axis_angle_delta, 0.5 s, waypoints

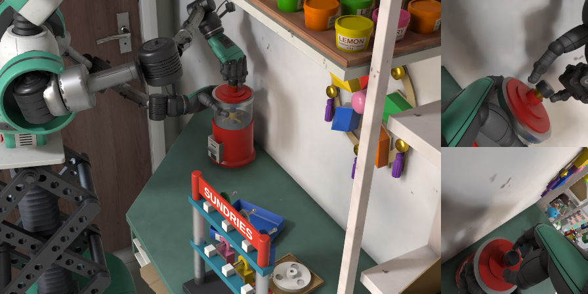R 568 -40 267, 1 1 -100, 51 -86 0, 23, tips 15 20 125, 15 73 125, 6 43 74, -10 40 66, -21 39 60. L 567 -40 190, 84 -51 -16, -52 -86 1, 96, tips 15 20 119, 20 -116 119, 4 -115 121, -13 -115 117, -28 -112 97. Base. Camera 72 -1568 1147, 24 79 -57, 96 -29 0

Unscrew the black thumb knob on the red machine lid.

right position: 0.1 -0.1 0.0; gripper: 1.2; thumb: 0.0 0.9 0.0; index: -0.1 -0.4 0.0; middle: 0.0 0.0 0.0; ring: 0.0 0.0 0.0; little: 0.0 0.0 0.0
left position: 0.0 0.0 0.0; rotation: 0.93 0.14 -0.34 0.1; thumb: 0.1 -1.0 0.4; index: 0.0 0.4 0.2; middle: 0.0 0.6 0.3; ring: 0.0 0.4 0.2; little: 0.0 0.7 0.5
base: 0.0 0.0 0.0
